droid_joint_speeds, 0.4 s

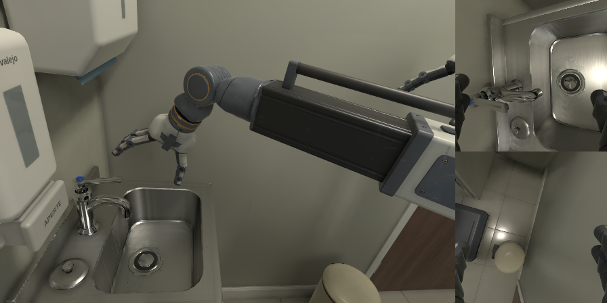R joints -18 116 102 23 -102 6, 517 82 1235, 9 42 -90, 93 29 23, 126, tips 0 -75 146, 12 74 147, -12 74 147. L joints 55 93 168 -2 -62 27, 457 758 1046, 27 44 -86, -9 -87 -48, 126, tips 0 74 146, 12 -72 147, -12 -74 147. Torso joints 715. Camera -28 680 1363, 86 -16 -48, -11 -98 14

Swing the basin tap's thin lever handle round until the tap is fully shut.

[0.00, 0.00, 0.000, 0.00, 0.00, 0.00, 0.00, 0.000, 0.000, 0.000, 0.000, 0.000, 0.000, 0.000, 0.000, 0.000, -0.05, 0.22, -0.152, -0.02, -0.22, 0.04, 0.00, 0.000, -0.004, 0.000, 0.000, 0.000, 0.000, 0.000, 0.000, 0.000, 0.000]
